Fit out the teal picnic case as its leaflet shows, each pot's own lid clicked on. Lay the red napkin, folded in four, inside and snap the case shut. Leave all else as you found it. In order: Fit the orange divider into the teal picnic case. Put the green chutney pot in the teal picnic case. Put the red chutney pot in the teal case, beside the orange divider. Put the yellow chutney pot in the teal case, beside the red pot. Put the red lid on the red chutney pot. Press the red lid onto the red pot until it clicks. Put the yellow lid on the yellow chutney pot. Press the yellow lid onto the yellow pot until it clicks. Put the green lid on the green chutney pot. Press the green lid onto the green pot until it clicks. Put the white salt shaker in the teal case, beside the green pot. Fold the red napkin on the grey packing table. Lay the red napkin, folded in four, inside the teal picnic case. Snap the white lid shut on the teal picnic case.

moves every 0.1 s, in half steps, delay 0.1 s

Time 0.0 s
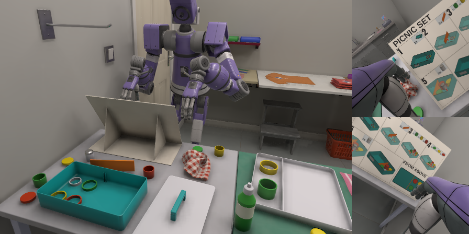C524 R443610550500600500466500406096t515488623i521606624m504606625r487607622e451612628 L516600492500600500534500594096t515512623i521394624m504394625r488393622e583589544

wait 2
Li501500500r500511501
Li502500500m501500500r500542494
Li502500500m502500500r502563467
Lr503550448
Lr502523456
Lr501504479
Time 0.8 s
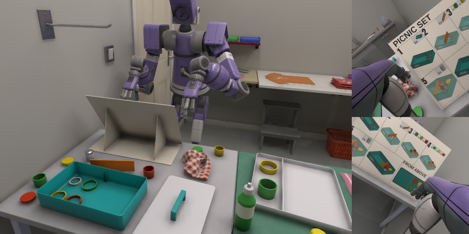C524 R443610550500600500466500406096t515488623i521606624m504606625r487607622e451612628 L516600492500600500534500594096t515512623i523394624m506394625r489457590e583589544

Lr500500492
Lr500499496
Le514484490
Le535460478
Le546440470
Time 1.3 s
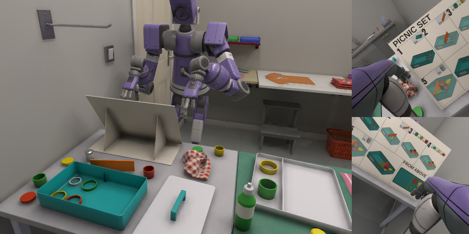C524 R443611550500600500466500406096t515488623i521606624m504606625r487607622e451612628 L516600492500600500534500594096t515512623i523394624m506394625r490460566e586586542

Le546434470
Le540432471
Le533432474
Le529432477
Le522434480
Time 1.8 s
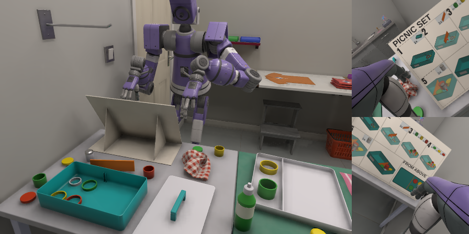C524 R443610550500600500466500406096t515488623i521606624m504606625r487607622e451612628 L516600492500600500534500594096t515512623i523394624m506394625r490460566e596568535

Le518436481
Le513438484
Le509440485
Le507438487
Le503440486
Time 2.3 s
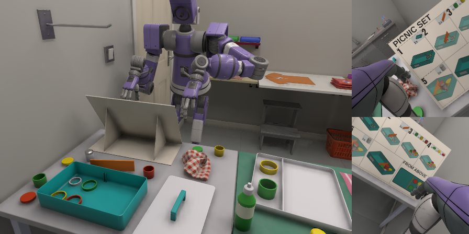C524 R443610550500600500466500406096t515488623i521606624m504606625r487607622e451612628 L516600492500600500534500594096t515512623i523394624m506394625r490460566e599555531

Le502454490
hold
hold
hold
R506518513502502498500t500501501i500499501m500498500r500498500 L511500498500508500500t500498500i500505501m500502500
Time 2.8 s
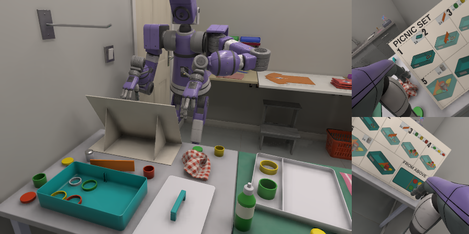C524 R443610550500600500466500406096t515488623i521606624m504606625r487607622e451612628 L516600492500600500534500594096t515512623i523394624m506394625r490460566e599546529

R511538530505506497500t500507501i500493501m500493500r500493500 L523500494500516500500t500493501i500510501m500507500
R520556546509510496500t500511501i500488501m500488500r500488500 L536498493500524500500t500488501i501514501m500512500
R524570557511512494500t500514501i500486501m500488500r500488500 L545498490500530500500t500486501i501512500m500512500
R525580564512514492500t500513500i500488500m500488500r500488500e516484597 L551498489500534500500t500488500i500511500m500512500
R524582566512514492500t500512500i500489500m500488500r500488500e510478598 L553498490500536500500t500489500i500511500m500512500
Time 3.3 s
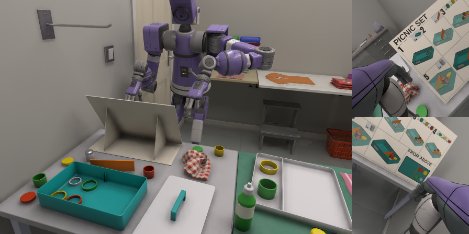C524 R447623561504600506459508409076t515501625i521591626m504593625r488593622e458611646 L524600490500600500552500586074t515498625i524411626m506407625r490460566e609544536

R526586568514514492500t500513500i500490500m500488500r500488500e526476588 L553496488500538500500t500487500i500512500m500512500
R526584568514514490500t500513500i500489500m500488500r500488500 L553498488500538500500t500487500i500511500m500512500
R526584568514514490500t500511500i500488500m500488500r500488500 L554498486500536500500t500489500i500512500m500512500
R526584566512514492500t500509500i500495500m500489500r500493500 L553500488500536500500t500491500i500506500m500512500
R526584566514514492500t500502500i500494500m500495500r500495500e526470556 L553498488500538500500t500492500i500506500m500505500
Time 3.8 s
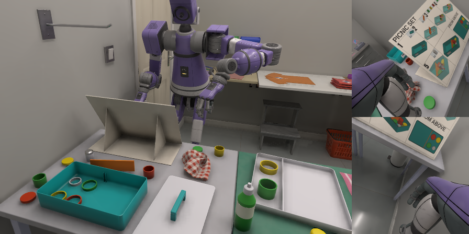C524 R453643577513598516450520416042t515519624i521575626m504576625r488576622e464606663 L537599488500600500575500567041t515482624i524427626m506424625r490460566e617542543

R526584568514514492500t500503500m500497500r500497500e505470550 L553498488500538500500t500497500m500505500
R524584568512514492500e502472541 L553498488500536500500t500497500
R524586568512514492500t501509498i500494499m500496499e518478534 L553500490500538498500t500496499i500503499m500504499r500500499
R523578561511514494500t500501500i500499500m500499500e524484523 L553496490500538500500t500498500i500500499m500501500r500500499
R522570557511512494500i500501500e511486516 L551498487500538500500i500499500r501500500
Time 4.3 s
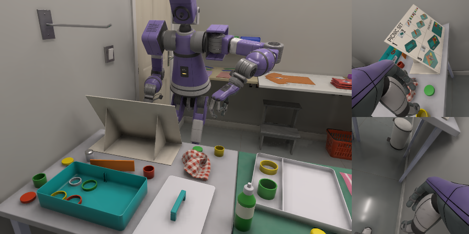C524 R460665595522594525442533426028t515525624i521568625m504569625r488570622e469599676 L551599484500600500592500538026t515474624i524433625m506433625r490460566e621541547

R518554544509508496500m500502500e500490510 L549498487500534500500r500500501
R512540531507506497500m500501500 L543498490500532500500
R505520517 L534500494500524500500
L523498496500518500500
L513498496
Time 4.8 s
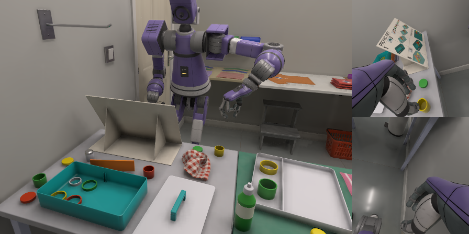C524 R465678605527591530438540433030t515524624i521569626m504569625r488570622e471597678 L562598482499600500599501511026t515473625i524432625m506433625r490460566e620541546

hold
L500500500
hold
hold
B505502494
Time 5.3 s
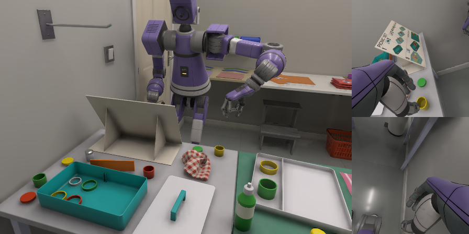C524 R465678606527592530438540433030t515524624i521569626m504569625r488570622e471597678 L564598482499600500600501507026t515473625i524432625m506433625r490460567e619541545

B512506483
B522510470
B531513458
B540516447
B547519437
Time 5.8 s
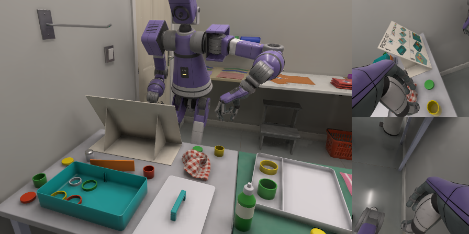C524 R464678601529592527433540438030t515524624i521569626m504569625r488570622e475597673 L554598470499600500600501499026t515473625i524432625m506433625r490460567e614541530

B552520431
B557521425
B560522420
R498502498 B560523420
B560523419
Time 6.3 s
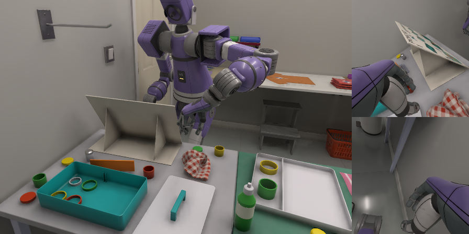C524 R459678586535592519419540457030t515524624i521569626m504569625r488570622e488597653 L512598437500600500597501474026t515473625i524432625m506433625r490460567e585541479

B557522423
B555521426
B550519434
B544517442
B536514452
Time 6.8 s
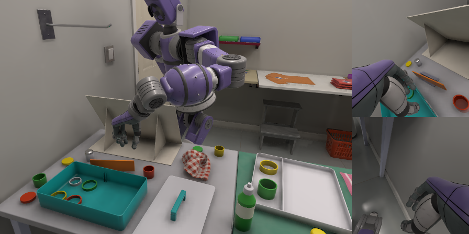C524 R449678572539592509411540481030t515524624i521569626m504569625r488570622e496597629 L460598414500600501586500449026t515473625i524432625m506433625r490460567e542541435

B527511463
B518508475
B509504487
hold
hold
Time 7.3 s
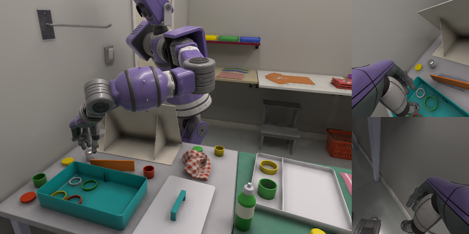C524 R443678567540591504409540492030t515524624i521569626m504569625r488570622e497597617 L435598408500600501579500439026t515473625i524432625m506433625r490460567e519541419

hold
hold
hold
hold
hold
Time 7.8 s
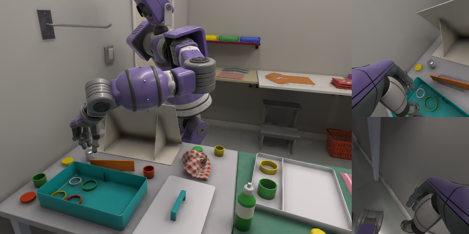C524 R444678567540592504409540491030t515524624i521569626m504569625r488570622e497597618 L435598409500600500579501439026t515473625i524432625m506433625r490460567e519541420

L502506509500508500500
L505514519500516500500
L507520530500526500500
L509524536500532500500
L511528541500538500500
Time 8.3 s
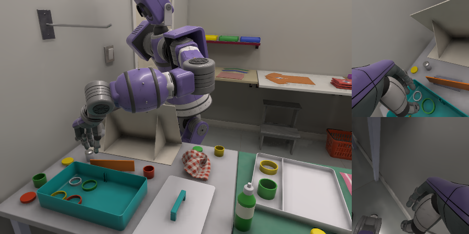C524 R444678567540592504409540492030t515524624i521569626m504569625r488570622e497597618 L436600412500600500572501431026t515473625i524432625m506433625r490460567e519542420

L510532543500540500500
L510532545500540500500
L510530543500538500500
L512530543500538500500
L510530543500538500500
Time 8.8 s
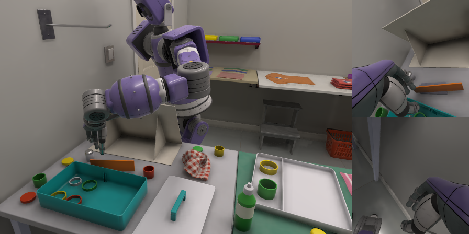C524 R444678567540592504409540492030t515524624i521569626m504569625r488570622e497597618 L439608423499600500545500410026t515473625i524432625m506433625r490460567e515546420

L510530545500538498500
L510530543500538498500e478508500
L510530543500538500500
L509528536500534500500
L507528526500524500500
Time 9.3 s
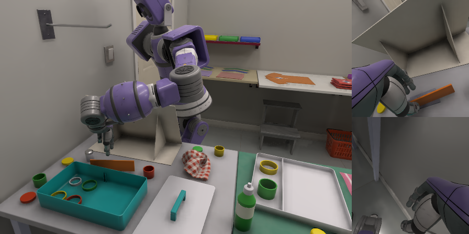C524 R444678567540592504409540492030t515524624i521569626m504569625r488570622e497597618 L442617435500600500508500400026t515473625i524432625m506433625r490460567e509549420

L503528515500514500500
L501520506
hold
hold
hold
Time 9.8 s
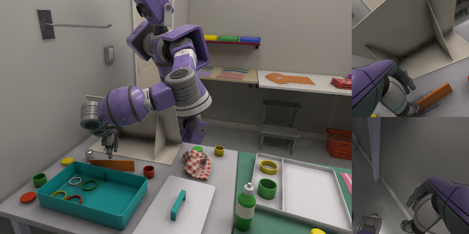C524 R444678567540592504409540491030t515524624i521569626m504569625r488570622e497597618 L443621438500600500499500400026t515473625i524432625m506433625r490460567e507551420

L500516500t500499500i500501500
L500532500t500497500i500503500m500503500
L500540498t500495500i500505500m500505500
L500538498t500493498i499503499m500503499r500500499
L500536500t500498500i500502500m500502500
L500530500t500495499i500503500m500503499
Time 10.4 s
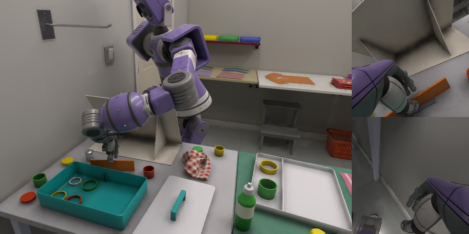C524 R444678567540592504409540492030t515524624i521569626m504569625r488570622e497597618 L442628438500600500499500400017t515469624i524437625m506437625r490460566e506554421

L500518500t501489497i499506499m500506498r500500497
Lt500499500i500501500m500501500r500500501
Lt499505501i500498500m500498501r500500501
Lt499505502i501500501m500500501
Lt500499501i500504500m500504500
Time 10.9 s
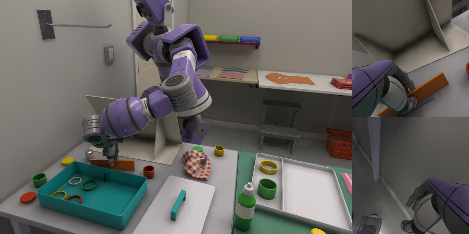C524 R444678567540592504409540491030t515524624i521569626m504569625r488570622e497597618 L442633438500600500499500400010t515464623i523439625m506440625r490460566e505556421

Lm500504500
Lt500495500i500505500m500504500
Lt500496500i500504500m500504500
Lt500496500i500504500m500504500
Lt500501500i500505500m500502500
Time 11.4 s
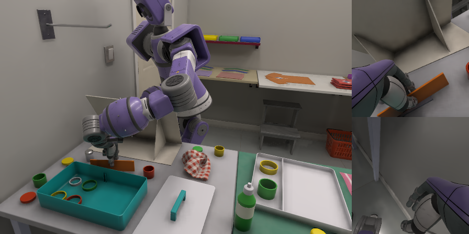C524 R444678567540592504409540491030t515524624i521569626m504569625r488570622e497597618 L443633438500600500499500400003t515462624i524445625m506444625r490460566e505556421

Lt501491496i499504498m500503498r500500499
Lt502481492i498507496m500507496r500500497
Lt503473488i497509495m499510494
Lt503476489i498511495r500500497
Lt503478490r500500497
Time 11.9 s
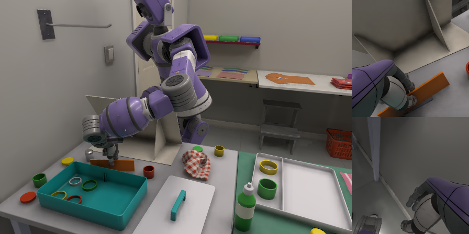C524 R444678567540592504409540492030t515524624i521569626m504569625r488570622e497597618 L443633438500600500500500400000t515460623i523446625m506446625r490460563e505556421

Li498512495
Lr500500497
hold
L500496500r500499497
L500476500
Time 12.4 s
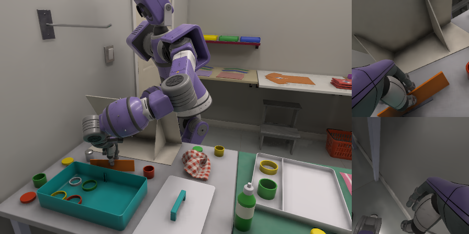C524 R444678567540592504409540491030t515524624i521569626m504569625r488570622e497597618 L443633438500600500499500400000t515459623i524446625m505446625r490460559e505556421

L500454500e509474494
L499430496500498500500r500499498
L498420491500494500500
L494438477500482500500
L491464462500468500500
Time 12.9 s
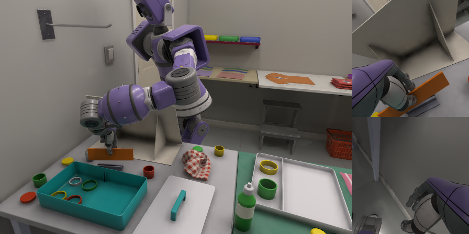C524 R444678567540592504409540491030t515524624i521569626m504569625r488570622e497597618 L442618437500600500503500400000t515459623i524446625m505446625r490458556e508550420

L491486453500462500500
L489496453500462500500
L489500453500462500500
L489502451500460500500
L489502451500460500500
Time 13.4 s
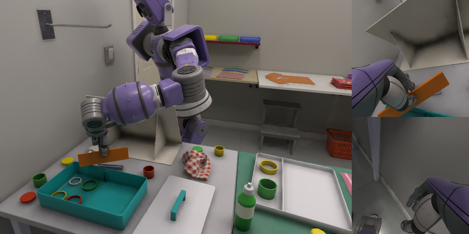C524 R444678567540592504409540491030t515524624i521569626m504569625r488570622e497597618 L439615424500600500539500408000t515459623i524446625m505446625r490458556e513548420

L489502453500460500500
L489502453500462500500
L489502451500462500500
L489500451500462500500e508492501
L491500453498462502500e506490499
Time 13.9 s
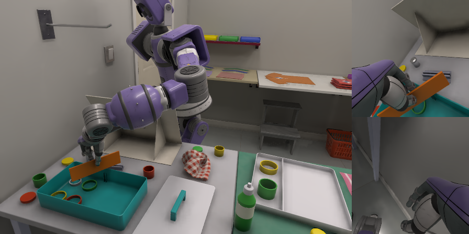C524 R444678567540592504409540491030t515524624i521569626m504569625r488570622e497597618 L436615412500600501566500425000t515459623i524446625m505446625r490458556e514548420

L490500457498464502500
L491502462500466500500
L491502470500474500500t502479491i496512495m500511494r500499500
L494500478500482500500
L498500489
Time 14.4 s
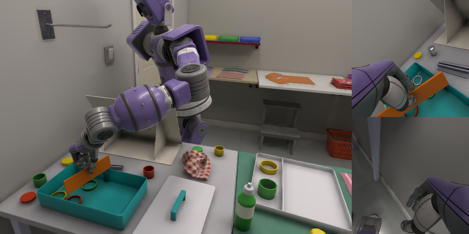C524 R444678567540592504409540491030t515524624i521569626m504569625r488570622e497597618 L434616402500600500584500446000t515459623i523446625m505446624r490457556e515547420

L499500496
hold
L500500500498500500500
hold
hold
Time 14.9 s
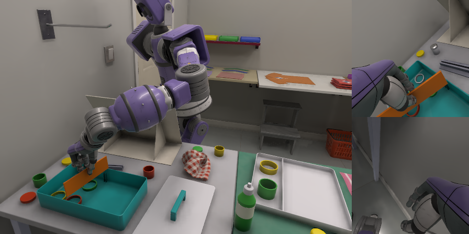C524 R444678567540592504409540491030t515524624i521569626m504569625r488570622e497597618 L434616401500600500586500448000t515460623i522446625m504446624r490457556e515547420

L500502502503502505500
L502504502505504507500
L502506500506506509500
L502506500508508510500
L500506502507506507500
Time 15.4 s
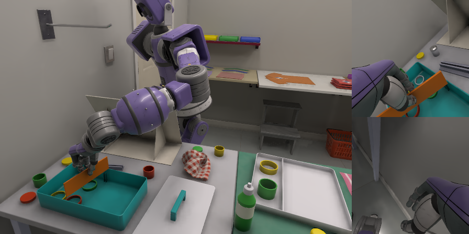C524 R444678567540592504409540491030t515524624i521569626m504569625r488570622e497597618 L434616402495600503584506446000t515460623i522446625m504446624r490457556e515548420

L500504502505504507500
L500508502
L502516500t501479491i499513494
L500514500500496500500
L500508500500490500500
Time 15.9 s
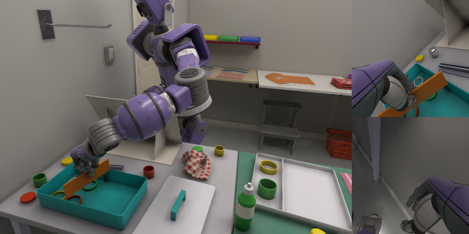C524 R444678567540592504409540491030t515524624i521569626m504569625r488570622e497597618 L434619402491599507582511444000t514460623i523446625m504446624r490457556e514550420

L500506500500482500500
L500508500500478500500
L500508500500478500500
L500508500500480500500
L500508500500482500500
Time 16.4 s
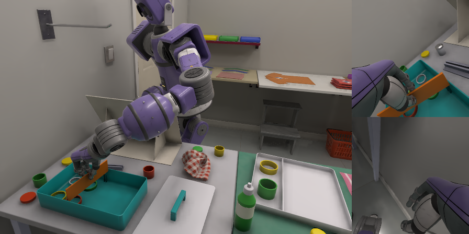C524 R444678567540592504409540491030t515524624i521569626m504569625r488570622e497597618 L434621402490599505590511458000t514460624i524447625m504446624r490457556e518550421

L500504502500488500500
hold
L500500500
hold
hold
